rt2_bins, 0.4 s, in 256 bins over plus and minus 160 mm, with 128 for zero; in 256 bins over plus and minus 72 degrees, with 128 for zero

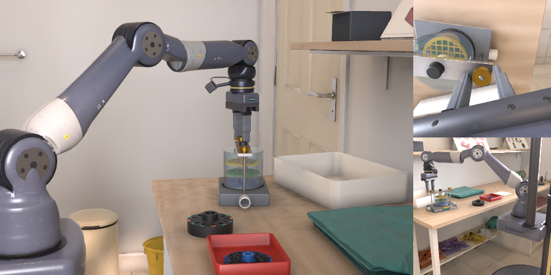R 607 313 148, 1 0 -100, -16 99 -1, 37. Camera 162 -1097 391, 24 96 -16, 97 -24 0

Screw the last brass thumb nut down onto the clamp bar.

0 128 128 128 129 127 75 200
